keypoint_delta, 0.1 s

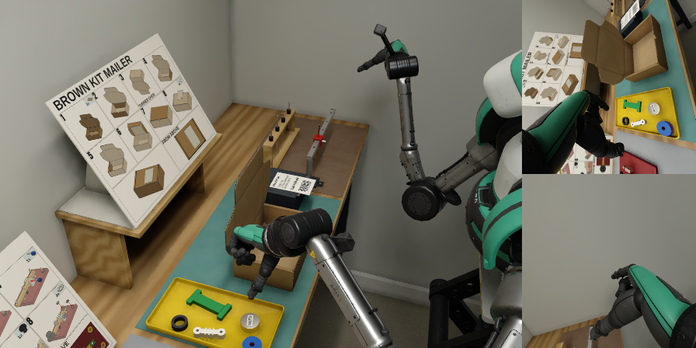R 326 511 1340, -43 52 74, 72 -30 63, 72, tips 15 -12 123, 15 105 124, 6 44 75, -10 40 66, -22 39 60. L -22 670 653, -40 91 -12, 28 0 -96, 48, tips 15 -4 124, 15 -89 125, 6 -44 75, -10 -40 66, -22 -39 59. Base. Camera 871, 0 56 83, 100 -1 0

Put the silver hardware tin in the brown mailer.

R501500499504498504497500498t500500500i500500501m500500500r500500500l500500500 L501499499501501497499501505t500499500m500500500r500500500l500500500 B510497469
